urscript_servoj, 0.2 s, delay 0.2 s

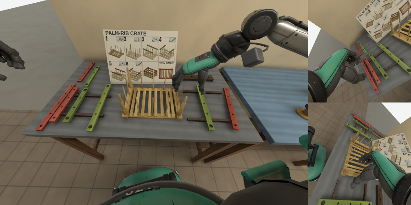R joints 86 85 -66 131 106 -71 -15, 372 -220 198, -6 -10 -99, 49 86 -12, 83, tips 15 -2 124, 20 94 127, 4 98 126, -13 96 122, -27 89 109. L joints 79 80 -48 110 89 -76 9, 492 333 272, 1 0 -100, -94 34 -1, 39, tips 15 -20 124, 21 -74 125, 4 -74 125, -12 -75 122, -27 -77 109. Torso joints 240. Base. Head -14 44. Camera 135 -19 465, 60 -17 -78, -23 -97 3
servoj([1.5037, 1.4852, -1.1433, 2.2794, 1.8442, -1.2452, -0.2565]) # right
rq_move(34) # right
set_thumb([0.015, -0.002, 0.124]) # right
set_index([0.020, 0.094, 0.127]) # right
set_middle([0.004, 0.098, 0.126]) # right
set_ring([-0.013, 0.096, 0.122]) # right
set_little([-0.027, 0.089, 0.109]) # right
servoj([1.3811, 1.4045, -0.8421, 1.9202, 1.5599, -1.3255, 0.1573]) # left
rq_move(151) # left
set_thumb([0.015, -0.020, 0.124]) # left
set_index([0.021, -0.074, 0.125]) # left
set_middle([0.004, -0.074, 0.125]) # left
set_ring([-0.012, -0.075, 0.122]) # left
set_little([-0.027, -0.077, 0.109]) # left
set_torso([0.240])
set_base([0.000, 0.000, 0.0000])
set_head([-0.2366, 0.7724])

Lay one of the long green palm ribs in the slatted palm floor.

servoj([1.4218, 1.6094, -1.1687, 2.0907, 2.0278, -1.2288, -0.7379]) # right
rq_move(97) # right
set_thumb([0.015, 0.008, 0.124]) # right
set_index([0.021, 0.080, 0.126]) # right
set_middle([0.004, 0.079, 0.126]) # right
set_ring([-0.012, 0.078, 0.122]) # right
set_little([-0.027, 0.078, 0.109]) # right
servoj([1.3806, 1.4040, -0.8424, 1.9184, 1.5600, -1.3249, 0.1560]) # left
rq_move(150) # left
set_thumb([0.015, -0.019, 0.124]) # left
set_middle([0.004, -0.074, 0.126]) # left
set_little([-0.027, -0.078, 0.109]) # left
set_base([0.000, 0.000, -0.0002])
